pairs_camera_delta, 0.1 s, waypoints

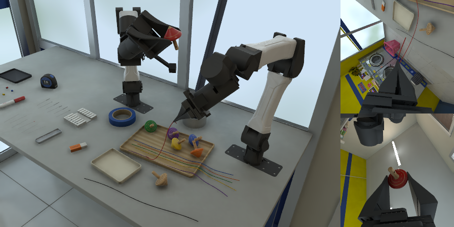R 6 -201 837, 57 -19 -80, 45 -74 50, 48. L 18 17 897, -79 56 24, 57 82 -7, 0. Camera 750, 2 -84 -54

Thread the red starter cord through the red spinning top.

R: position x=+7 y=-5 z=+2 rotation rx=-1.3 ry=-0.7 rz=-0.7 grip=-4 | L: position x=+4 y=-30 z=-34 rotation rx=+10.1 ry=-11.0 rz=+4.1
